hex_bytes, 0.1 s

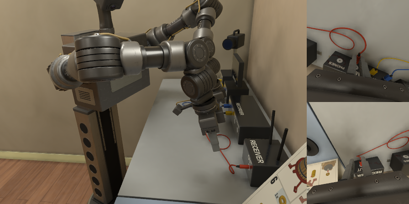R 161 416 580, 25 97 -4, 16 0 99, 22. L 240 459 840, 23 97 -4, -6 6 100, 10. Base. Camera 1391, -3 41 91, 100 7 0

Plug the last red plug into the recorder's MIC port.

800800800800800800CDD7F881C8557F07DE898FFF800800800
